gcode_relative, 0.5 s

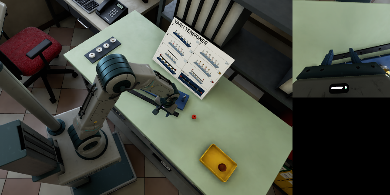R 467 6 67, 0 0 -100, -47 88 0, 52. Base. Camera 145 -299 1040, 25 38 -89, 90 -42 7

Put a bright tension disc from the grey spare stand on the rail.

G91 G1 X-45.6 Y109.1 Z2.8 A-0.2 B0.1 C1.6 S52.2
